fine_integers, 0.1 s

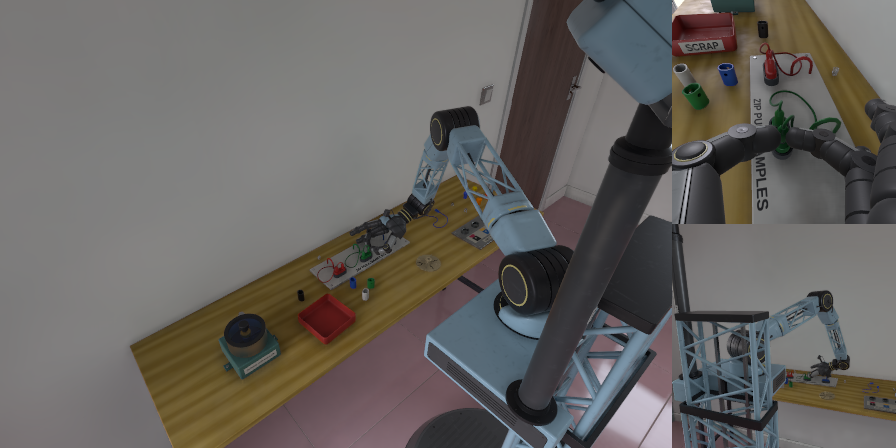R 725 -93 54, 15 86 -49, 98 -18 -1, 4, tips 0 -15 158, 30 94 176, 0 12 161, -30 96 176. Base. Camera -171 717 1051, 65 -48 -59, -62 -79 -5
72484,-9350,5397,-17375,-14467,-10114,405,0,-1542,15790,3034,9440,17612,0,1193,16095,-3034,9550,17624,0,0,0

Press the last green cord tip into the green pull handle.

72498,-9357,5117,-17376,-14464,-10105,0,0,-642,15239,3034,9450,17603,0,-258,15244,-3034,9541,17633,-4,0,3
